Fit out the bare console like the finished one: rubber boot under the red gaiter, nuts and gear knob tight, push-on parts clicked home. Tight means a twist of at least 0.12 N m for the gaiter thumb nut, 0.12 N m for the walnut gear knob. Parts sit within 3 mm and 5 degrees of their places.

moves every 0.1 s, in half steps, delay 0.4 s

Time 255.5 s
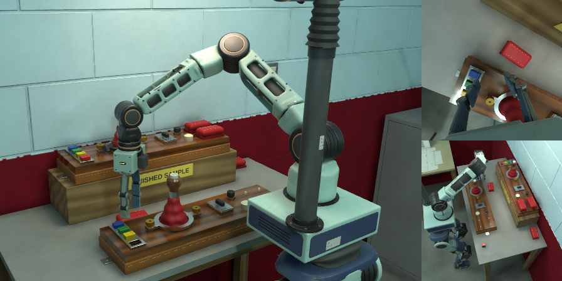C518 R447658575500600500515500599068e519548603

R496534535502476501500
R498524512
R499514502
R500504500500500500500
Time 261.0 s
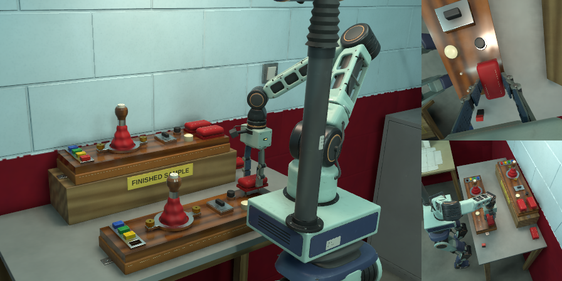C518 R542658632500600501442500581052e611539607

R501510496499500497500
R501514498
R500516500e502512511
R500512500e504510508
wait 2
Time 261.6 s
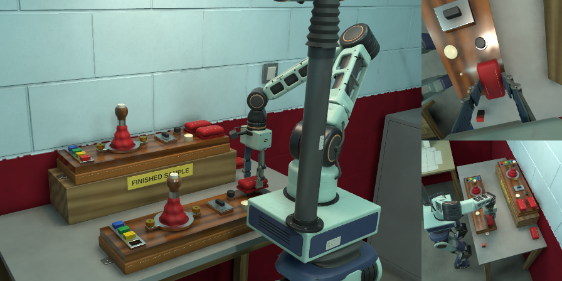C518 R543659631501600500442500581052e611540608

R500510500
R500520500
R500522500
R500522500
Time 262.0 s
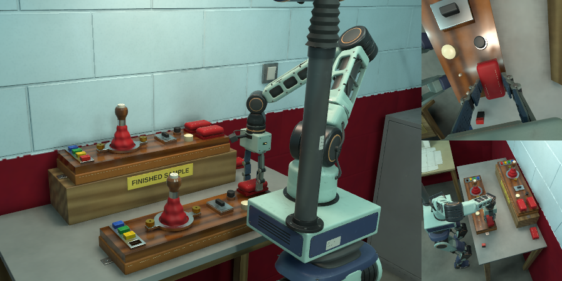C518 R543661631501600500442501581052e610541609

R500524500
hold
hold
R500510500
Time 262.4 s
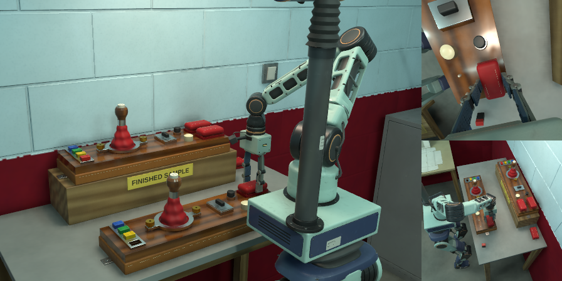C518 R543663631501600500442501581052e610542610

R500500500500500500510
R500496500
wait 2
R500496500
R500480500
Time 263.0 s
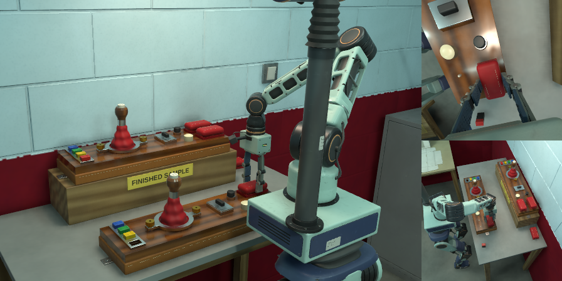C518 R543663631501600500442501581052e610542610

R501462503
R499458519502500501500e514492486
R499466544e511506500
R501482579501502503500
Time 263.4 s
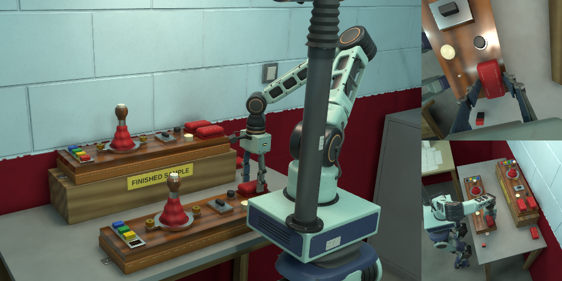C518 R543662631501600500442501581062e610541609

R505496608503504503500
R512506624505504504500
R516512630507504505500e503550539
R512516628507504505500e497554542
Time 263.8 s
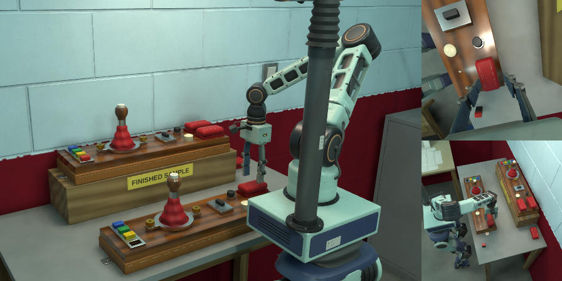C518 R543654636501600501442500581062e612540607

R505518630509506505500e485554546
R489518628509506503500e472554547
R477520626509506503500e455558552
R462522625509504503500e440560552
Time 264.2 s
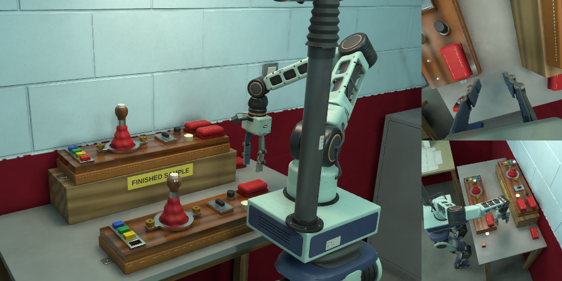C518 R545654661498600503444496583062e612549614

R455522622509504503500e430564551
R453522617509504503500e421564546
R457524610509504503500e415564539
R467524594508504503500e421564528
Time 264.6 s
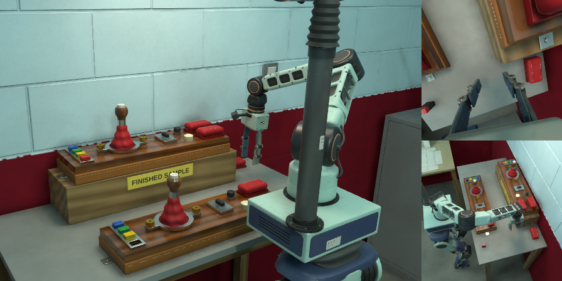C518 R543658689495600508448491585062e606562625

R481522574
R490520545
R494518521
R499510508
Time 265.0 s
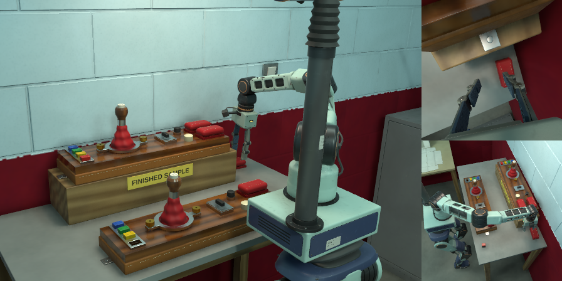C518 R534663714492599512450486586062e588577636

hold
R500500500
hold
hold
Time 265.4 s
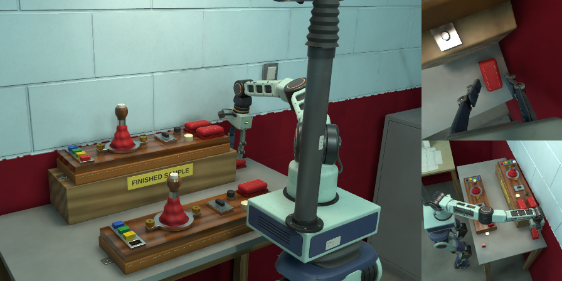C518 R531667725492599513451484586062e577586639

hold
R498520499502500501500
R496540499502498501500
R496544499
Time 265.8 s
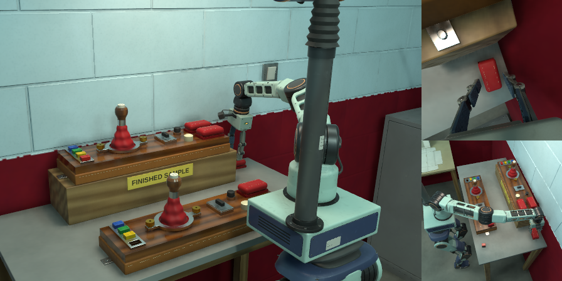C518 R531668725492599514451484586062e577586639

R497530501
R500516500
hold
hold
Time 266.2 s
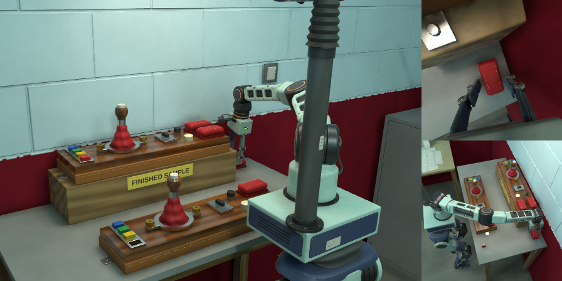C518 R531673725492599515450483585062e578588639

R500498500501500498482
hold
hold
hold
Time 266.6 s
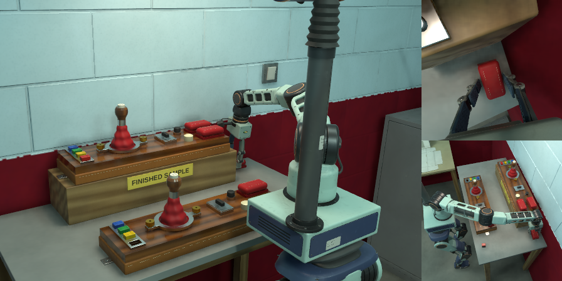C518 R531676725492598515450483585062e577590639

hold
hold
hold
hold
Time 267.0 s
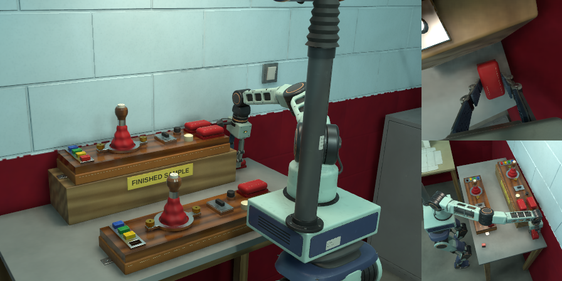C518 R531676725492599515450483585054e577590639

R501480496500502500500
R504456489500506500500
R515438459500522500500
R529436428499540502500e579408472
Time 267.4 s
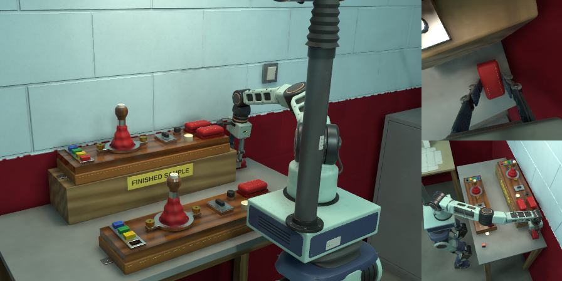C518 R531676725492598515450483585053e577590639

R549442407499560502500e584400458
R565454398497576501500e570398449
R573468395496588500500e551402444
R574476399496592500500e531412445
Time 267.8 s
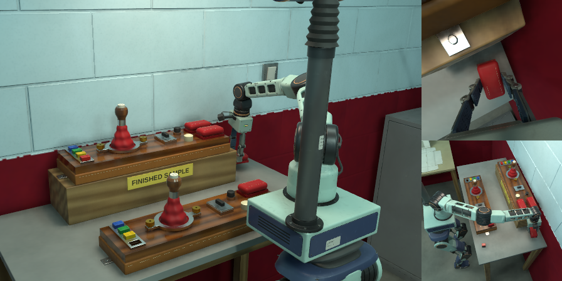C518 R533667719494598517461482590053e583581637

R567480405496594500500e515422448
R557482408496596500500e504430450
R545484408496596500500
R533484406496596500500
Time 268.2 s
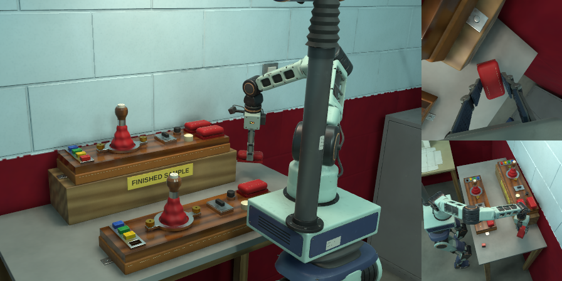C518 R547658697503598518518481597053e599558626

R517482402497596501500
R505482400497594501500e479448454
R492482395497596501500e475450452
R483484391497596501500e467450450
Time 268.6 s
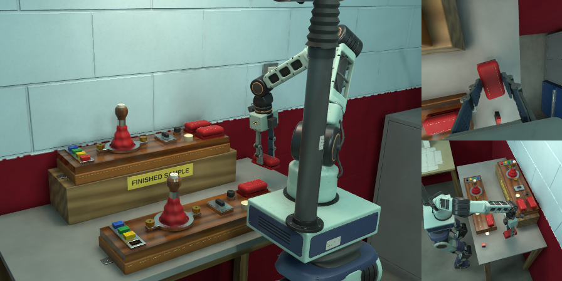C518 R559654676513599511577483561053e600541614

R473486381499594502500e464448442
R471488376499592502500
R476496374499586504500
R484506381499574504500
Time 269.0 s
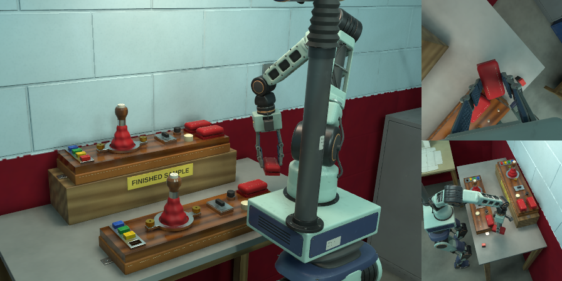C518 R560650654516599500599484495053e595529603

R495522404497556501500
R501536434497534501500
R500536466497516501500
R500526487e507510522
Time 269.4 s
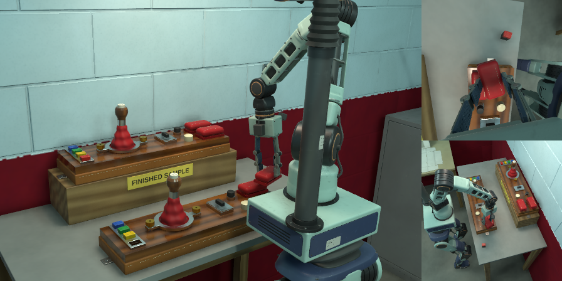C518 R554649627511599492575487435053e586517588

R499512497500502500500e508508514
hold
hold
hold
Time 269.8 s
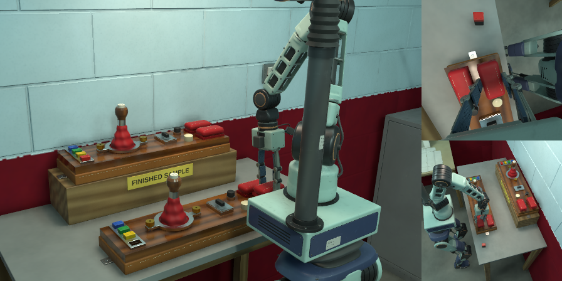C518 R554656615509599489558486420053e582515584

hold
R500504500499500497500
R500508500495500496500
R500512500
R500516500
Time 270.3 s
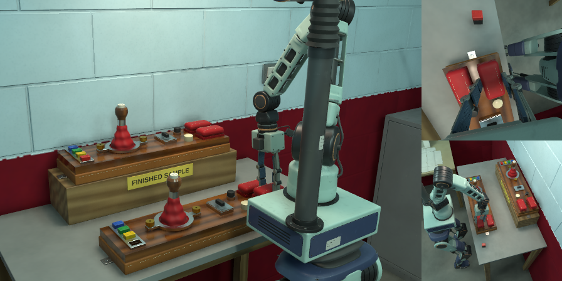C518 R554657615508599489558486420053e583516586

hold
hold
R500500500
hold
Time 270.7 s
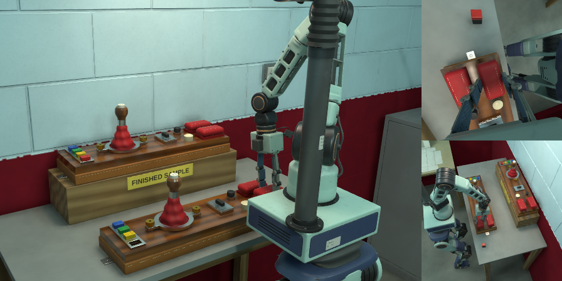C518 R554658615510599487558483420053e583517589

R500502500
R500510500
R500520500
R500522500
R498522499
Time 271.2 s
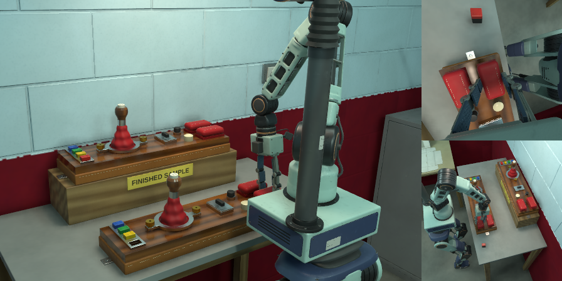C518 R554660615510599487558484420053e583518590

R498524499
hold
hold
R498510499
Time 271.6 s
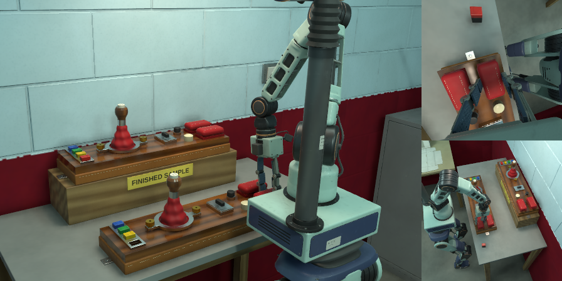C518 R555661615510599487557483420053e583519593

R498500499502500501510
R498498499502500501509
hold
hold
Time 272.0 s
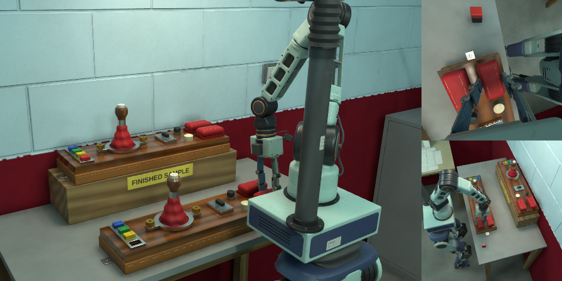C518 R554661615511599487557483420053e583519593

R502496501
R502480501
R502464501
R511460506500502500500
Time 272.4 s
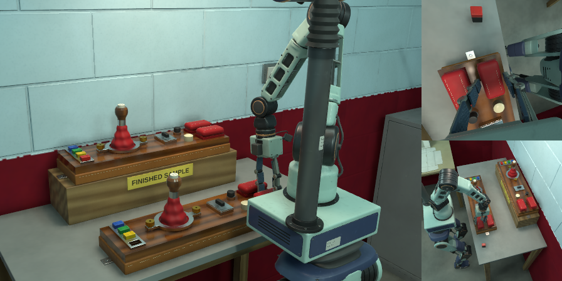C518 R554661615510599488558484420062e582519592

R525466513499504502496e516486463
R549484529503506503500e527494478
R574504542507510505489
R589522552510514508500
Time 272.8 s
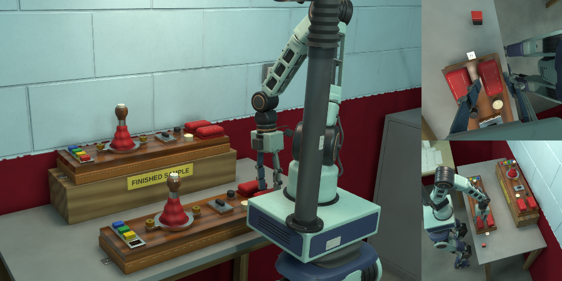C518 R555656615510599488557484420062e582516587

R594532556512518507494
R594536556512518507500e554522520
R588536552511514504500e558528522
R573536544508510503500
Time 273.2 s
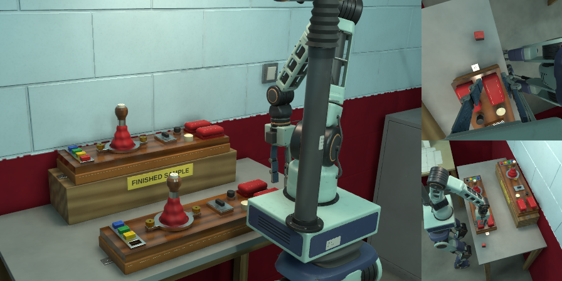C518 R567654622506599491553489416049e587514582

R552532532506506500500
R528526517504504500500
R510518508
R501510503
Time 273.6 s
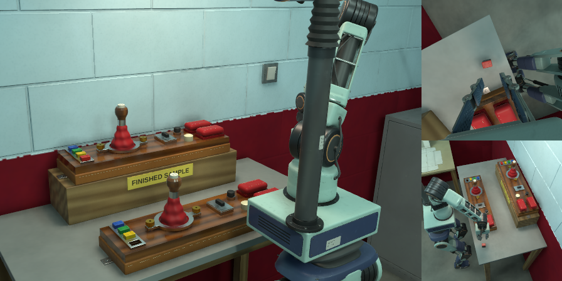C518 R587661633501600498543498410046e600519586

hold
hold
hold
hold
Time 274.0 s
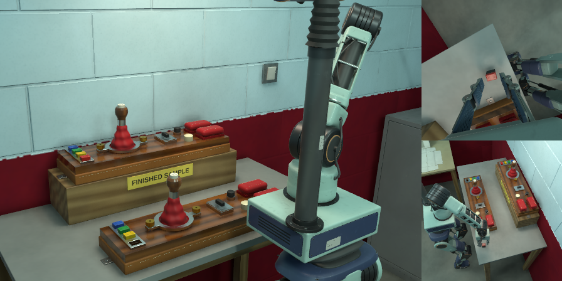C518 R593666637500600500541500409046e605524590

R502512501
R502524501
R502524501
R500516500
R500508500
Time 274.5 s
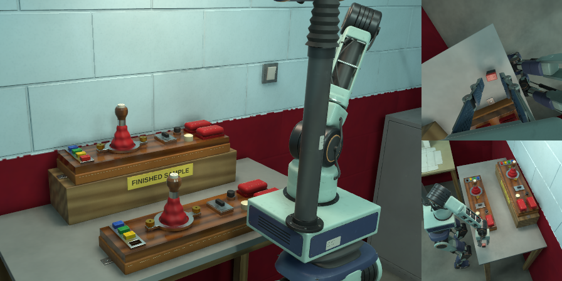C518 R593667637500600500541500409046e605524590

hold
hold
R500500500500500500474
hold
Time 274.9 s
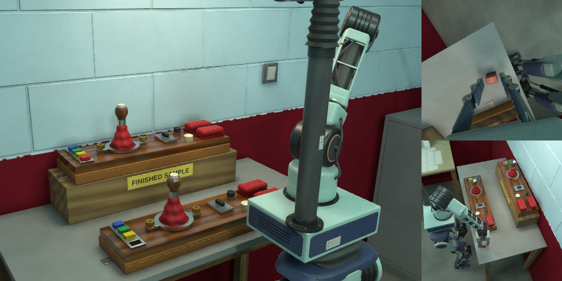C518 R593671637500600500541500409046e605526594

hold
hold
hold
hold
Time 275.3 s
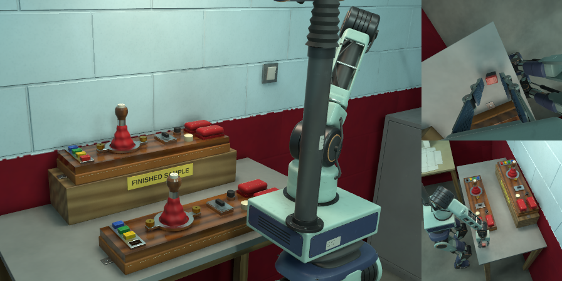C518 R593671637500600500541500409045e605526594

hold
hold
hold
hold
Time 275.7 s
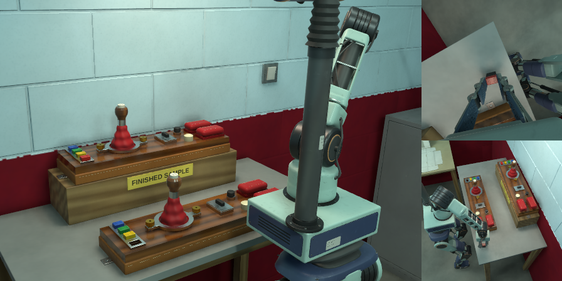C518 R593671637500600500541500409029e605526594

Re511504498
Re531510492
Re545516489
R500498500e552520487
Re556524487
Re559530485
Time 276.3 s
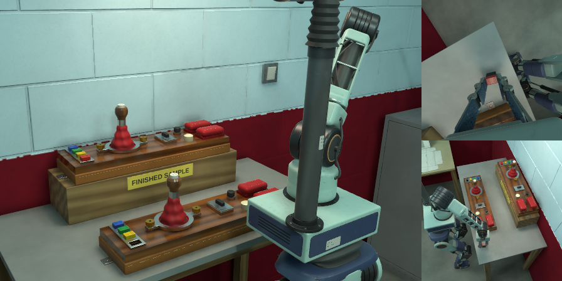C518 R593671637500600500541500409029e606526594

Re561536484
R501500503e564542483
Re566548482
R502494501e560546482
